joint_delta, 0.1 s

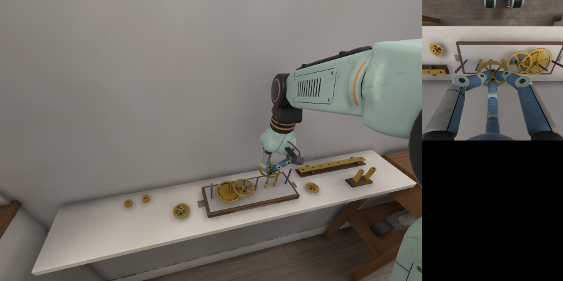R joints 11 2 102 2 65 -71, 405 -79 132, 0 -1 -100, 50 86 -1, 8, tips 0 -12 147, 10 8 147, -10 6 146. Torso joints 156. Base. Camera 65 191 558, 75 -18 -63, -23 -97 0

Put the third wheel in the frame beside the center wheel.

R465501509498490535492t500512494i486489491m511493493
